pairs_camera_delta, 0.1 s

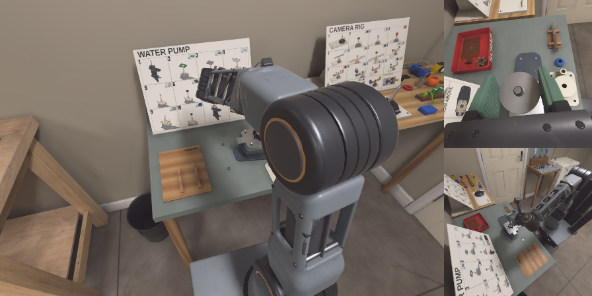R 128 -130 617, 80 8 60, 39 69 -61, 53. Base. Head -14 49. Camera 590, 0 -66 -75

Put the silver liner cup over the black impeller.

position x=+0 y=+24 z=+28 rotation rx=-0.1 ry=-0.1 rz=+0.1 grip=-10
